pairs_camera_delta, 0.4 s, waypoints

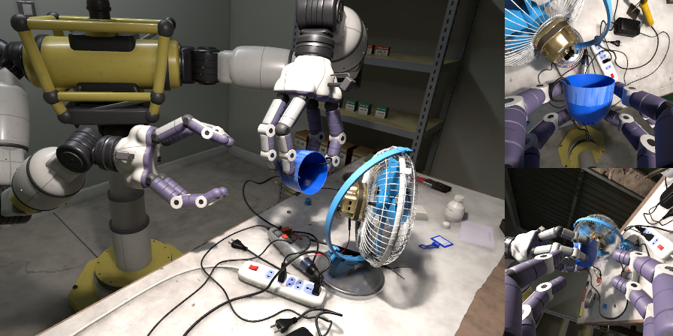R -76 -3 778, 98 12 -13, -12 99 0, 93, tips 29 -59 235, 29 59 235, -29 59 235, -29 -59 235. L 104 -6 783, -12 99 12, -78 -3 -62, 86, tips 30 55 234, 29 -57 234, -29 -44 234, -29 42 233. Camera 1273, 5 -91 -41

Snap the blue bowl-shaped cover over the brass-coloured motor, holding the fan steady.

R: position x=+26 y=+15 z=+0 rotation rx=-0.3 ry=-0.4 rz=+0.1 grip=+1 thumb thumb_x=+0 thumb_y=+0 thumb_z=+1 index index_x=+0 index_y=+0 index_z=+0 middle middle_x=+0 middle_y=+0 middle_z=+0 ring ring_x=+0 ring_y=+0 ring_z=+0 | L: position x=-4 y=+18 z=-10 rotation rx=-0.4 ry=-17.4 rz=-0.2 grip=-14 thumb thumb_x=+0 thumb_y=-30 thumb_z=-7 index index_x=+0 index_y=+45 index_z=-12 middle middle_x=+0 middle_y=+40 middle_z=-14 ring ring_x=+0 ring_y=-39 ring_z=-14
